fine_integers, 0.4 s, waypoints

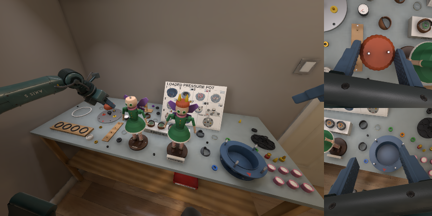R 438 -296 1162, 56 21 -80, 35 -94 0, 65. L 537 411 987, 54 -11 -84, -20 -98 0, 54. Base. Camera 116 20 1286, 82 19 -54, 22 -97 0
43843,-29638,116171,-28394,-5080,-9349,6511,53674,41147,98743,29445,-2936,8784,5418,0,0,0

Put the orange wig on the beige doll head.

43806,-29618,116203,-28394,-5080,-9357,6511,47657,32450,109254,29471,-2531,8914,4433,-1,-8,1
